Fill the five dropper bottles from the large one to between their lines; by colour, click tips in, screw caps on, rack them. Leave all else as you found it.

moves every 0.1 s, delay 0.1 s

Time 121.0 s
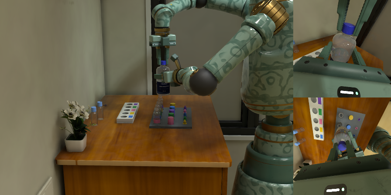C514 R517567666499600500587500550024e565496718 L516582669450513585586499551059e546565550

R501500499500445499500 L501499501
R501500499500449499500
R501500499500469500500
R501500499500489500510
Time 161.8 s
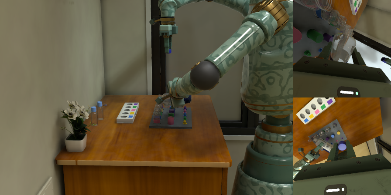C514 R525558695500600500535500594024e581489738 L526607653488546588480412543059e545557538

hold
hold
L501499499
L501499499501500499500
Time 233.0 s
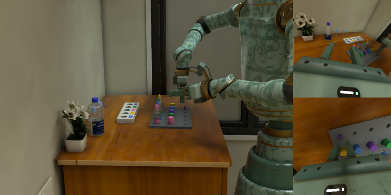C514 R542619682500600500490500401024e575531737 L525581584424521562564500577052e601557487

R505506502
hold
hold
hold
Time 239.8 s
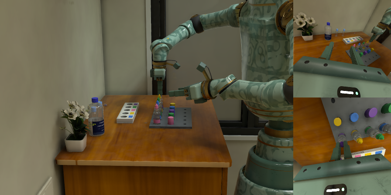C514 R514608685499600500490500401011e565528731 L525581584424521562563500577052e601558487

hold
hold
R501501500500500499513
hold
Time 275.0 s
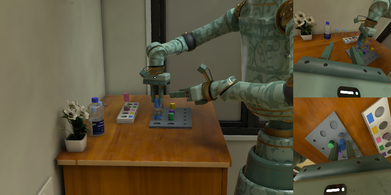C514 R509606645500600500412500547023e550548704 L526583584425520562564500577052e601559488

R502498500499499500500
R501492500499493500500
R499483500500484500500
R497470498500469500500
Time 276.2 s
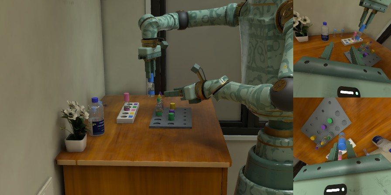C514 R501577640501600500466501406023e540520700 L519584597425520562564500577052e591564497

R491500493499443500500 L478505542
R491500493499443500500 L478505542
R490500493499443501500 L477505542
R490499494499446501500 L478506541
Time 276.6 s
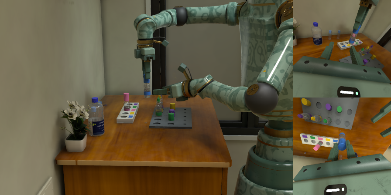C514 R498577637500600501540500408023e538516697 L510587613425520563564500577052e582569510

R492499494499450500500 L479505540
R494499496500462500500 L483504533
R496500497500477500500 L488502524
R499499499500489500500 L494501512
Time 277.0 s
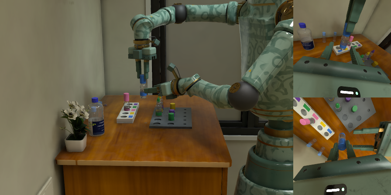C514 R494577635500600500588500453023e537513692 L501589630425520563564500577052e572571529

L498500503
hold
R500500500500500500500
R500500500
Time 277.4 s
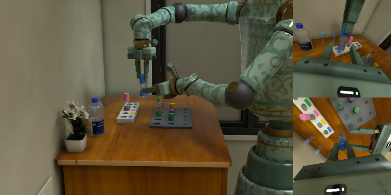C514 R494577635500600500590500456023e537513692 L501589630425520563564500577052e572571530

hold
hold
hold
L497501503
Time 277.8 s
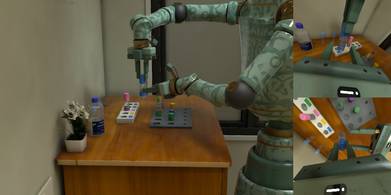C514 R494577635500600500590500456023e537513692 L501589630425520562564500577052e572571530

L492503507
L487504512
L484505515
L486505513
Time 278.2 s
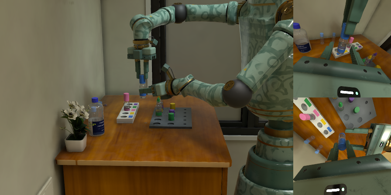C514 R494577635500600500590500456023e537513692 L495591635425520563564500577052e569571536

L491503509
L496501504
hold
hold
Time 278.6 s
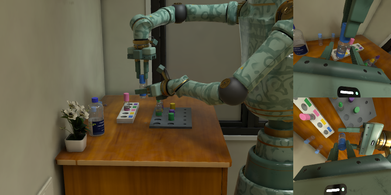C514 R494577635500600500590500456023e537513692 L493592637425520562564500577052e568571540

L500499500500500500469
hold
L501500500
hold
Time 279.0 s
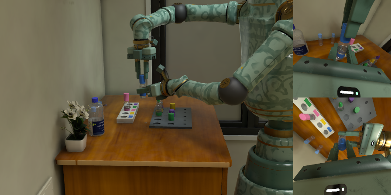C514 R494577635500600500590500456023e537513692 L492592637425520562564500577027e568570540

R501499500500504500500
R501499500500522500500
R500499500500542500500 L501500500500500500490
R500499500501552500500
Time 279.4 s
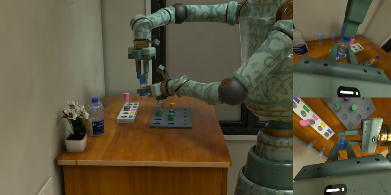C514 R494577635500600500571500430023e537514692 L493592637425521563564500577027e568570540

R500499500501554500500
R501499499500554501500
R501498500500555501500e500512501
R500499500500554500500
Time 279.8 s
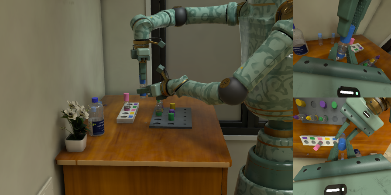C514 R494577635499600501498501400023e537518693 L493592637425521563564500577027e568571540

R500499500500554500500 L500500500
R500498500500554500500
R501498499500554500500
R501499499500555500500
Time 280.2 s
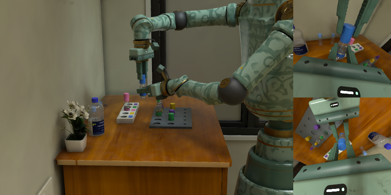C514 R494577635500600501433500425023e537521693 L493592638425521563564500577027e568570540

R501499499500555500500
R501498500500554500500
R501498500500553500500
R500499499500554500500
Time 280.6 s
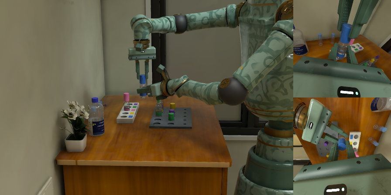C514 R494577635500600501400500507023e537526692 L493591638425521563564500577027e568570540

R500499499499551500500
R500498500499533500500
R501499501500514500500
R501499500
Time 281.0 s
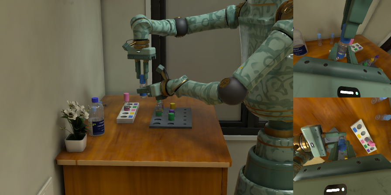C514 R494577635500600500414500552023e538529692 L493592638426520564565500576027e568570539

hold
L499500499500498500526
hold
hold
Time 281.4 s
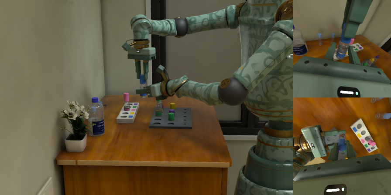C514 R494577635500600500415500553023e538529692 L493592637425520563564500577052e568571540

R501499500
L502499500
L506498496
R500499500500499500500 L512496490
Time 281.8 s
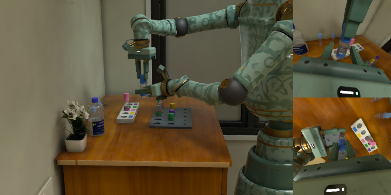C514 R494577635500600500415500553023e538529692 L493592637425520562564500577052e569571539

R498499502500494500500 L520494481
R494499504500487500500 L525493473
R488500507500474500500 L527492465
R483500511500462500500 L527492459
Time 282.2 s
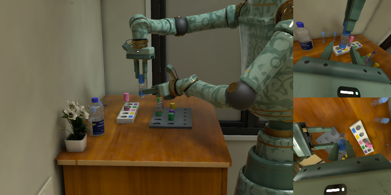C514 R491577636500600500406500534023e537527691 L503589625424521562564500577052e574572525

R479504514500454500500 L526493456
R476510515499450500500 L525493455
R476523515499448500500 L525493454
R477533515499448501500 L526493454
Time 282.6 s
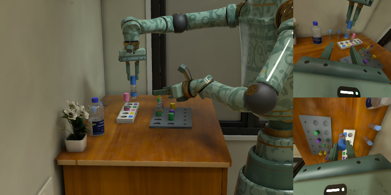C514 R481582643501600500407501462023e536525689 L514586606424521562563500577052e585568505

R478539514500452501500 L526494455
R480538513500457501500 L524494457
R486529509500468501500 L518495466
R492518506500480501500 L512496478
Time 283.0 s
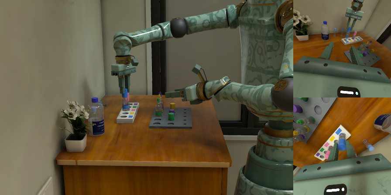C514 R473597648501600500446500416023e536530681 L524584588424521562563500577052e598561490

R497509503500491501500 L507498489
hold
R500499500500500500500
L500499500499500500500
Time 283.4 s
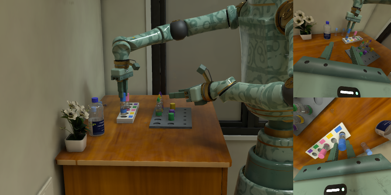C514 R472600649500600500454500411023e536531680 L525583585425520562564500577052e601559488

hold
hold
hold
R501501499
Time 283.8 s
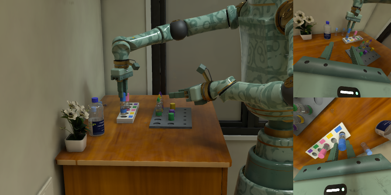C514 R472599649500600500454500411023e536531680 L525583585425521562564500577052e600559488

R501503499
R501505500
R501506500
R501505500
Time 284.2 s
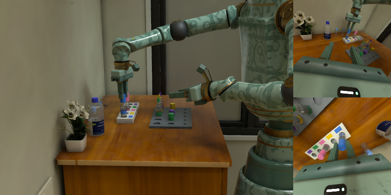C514 R472601649500600500453500411023e536532679 L525583585425521562564500577052e600559488

R501504500
hold
hold
R500499500
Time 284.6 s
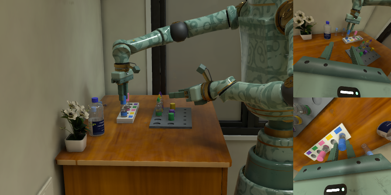C514 R472603649500600500454500411023e536533679 L525583585425521562564500577052e600559488

hold
hold
R500501500
R500503500
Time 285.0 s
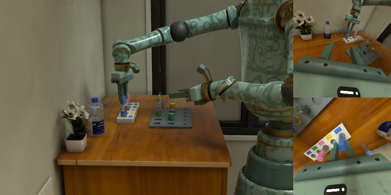C514 R472603649500600500453500411023e536533679 L525583585425521562564500577052e600559488

R501506500
R501507500
R501506500
R500504500
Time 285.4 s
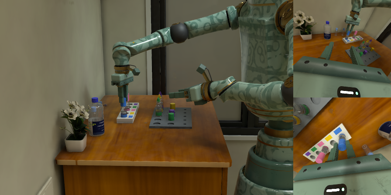C514 R472606649500600500453500412023e536534678 L525583585425521562564500577052e600559488

R500502500
R501501500500499500515
hold
hold
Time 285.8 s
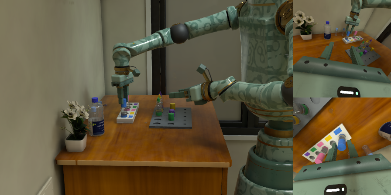C514 R472607649500600500454500411038e536535677 L525583585425521562564500577052e600559488

R500499500
hold
hold
hold
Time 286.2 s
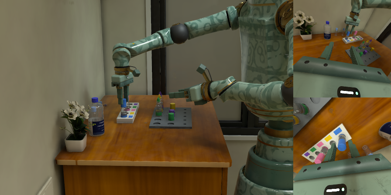C514 R472607649500600500454500411038e536535677 L525583585425521562564500577052e600559488

R500493500
R500486500
R501483500500495500500
R501483500500488500500
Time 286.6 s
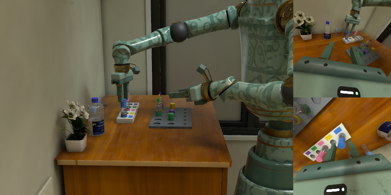C514 R472602648500600500457500410038e536533679 L525583585425521562564500577052e600559488

R500489501500475500500
R500496500500462500500
R502499500499453499500
R506499500499448499500
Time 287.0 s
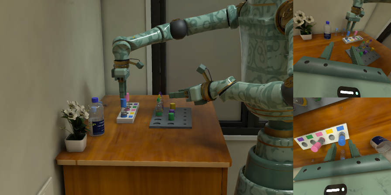C514 R472599648500600500497500400038e535530680 L525583585425521562564500577052e600559488

R514499499500446500500e503499518
R523499498500445500500
R533499497499445500500
R539500497499445499500
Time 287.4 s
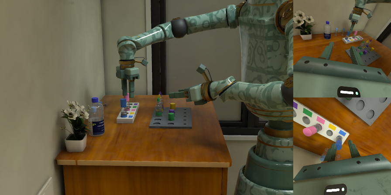C514 R479599648500600501571501429038e537529687 L525583585425521562564500577052e600559488

R542500497500446499500
R542499496500446499500
R542499496499445499500
R542502496499445499500
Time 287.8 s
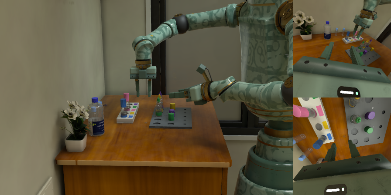C514 R499599646499600500599501514038e541525701 L525583585425521562564500577052e600559488

R542510496500445499500
R541520496500446499500
R539530496500449499500
R536535497499454499500
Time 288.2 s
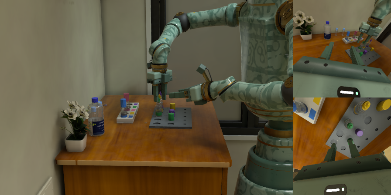C514 R516608644499600500559500581038e542525705 L525583585425521562564500577052e600559488

R527529498499466499500
R516518498500479500500
R508508499500490500500
hold
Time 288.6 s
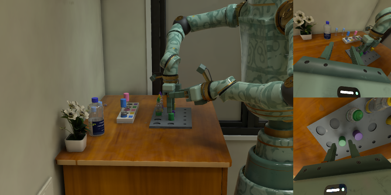C514 R524617643500600500526500596038e543528704 L525583585425521562564500577052e600559488

hold
hold
hold
hold
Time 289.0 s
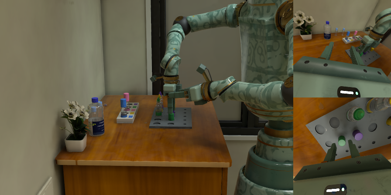C514 R524617643500600500526500597038e543529704 L525583585425521562564500577052e600559488

R500500500
hold
hold
hold
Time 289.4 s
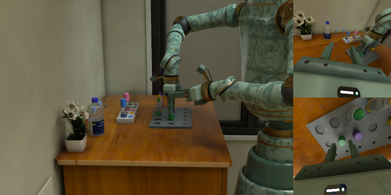C514 R524617643500600500526500597038e543529704 L525583585425521562564500577052e600559488

R500502500
R500506500
R500510500
R500512500
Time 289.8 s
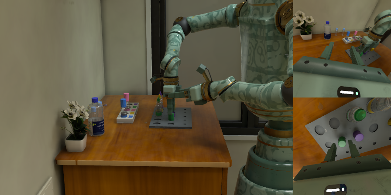C514 R524619643500600500526500597038e543530703 L525583585425521562564500577052e600559488

R500510500
R500507500
hold
hold
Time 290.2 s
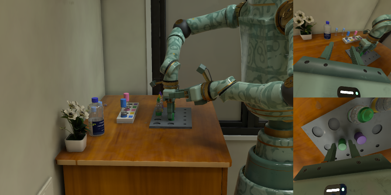C514 R524623643500600500526500597038e543532703 L525583585425521562564500577052e600559488

R501500500500500500479
hold
hold
hold
